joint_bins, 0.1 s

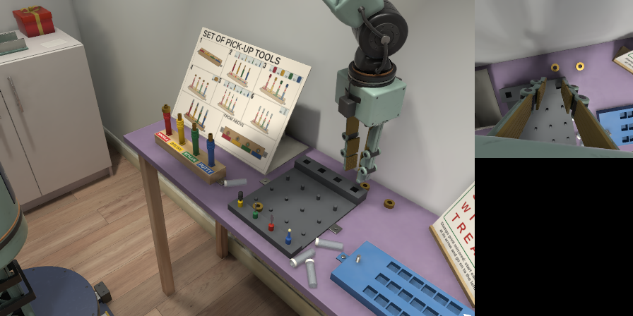R joints 41 55 78 5 42 -26, 772 -620 80, 11 -2 -99, -32 -95 -2, 39. Torso joints 146. Camera 74 -961 637, 54 59 -59, 74 -67 1

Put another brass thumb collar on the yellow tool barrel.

127 132 121 129 131 118 56 128
